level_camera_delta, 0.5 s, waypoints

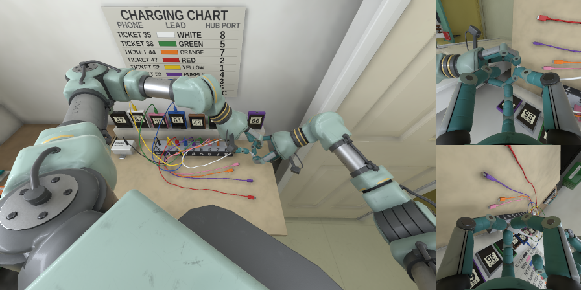R 129 499 356, -75 66 1, -66 -75 2, 11, tips 0 -12 132, 13 6 132, -13 6 133. L 107 420 350, 61 79 -2, -69 53 -49, 32, tips 0 24 147, 21 -12 147, -21 -12 147. Base. Head 33 50. Camera 600, 0 77 64, 100 0 0

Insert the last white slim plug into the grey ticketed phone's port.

R503494509501500507489t500500500i493499496m507500496 L507499500500500500500t500500500i500500500m500500500 B500500500 E499500
